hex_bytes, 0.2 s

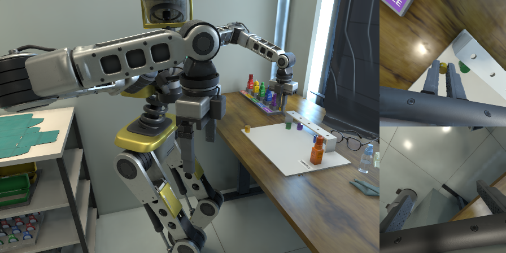R 12 282 471, 0 100 0, 38 0 92, 110. L 390 480 1151, 0 100 0, 69 0 -73, 13. Base. Camera 569, -2 44 90, 100 3 0

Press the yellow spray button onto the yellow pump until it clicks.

8008008008008008000009826436C57F780547CFFF800800800
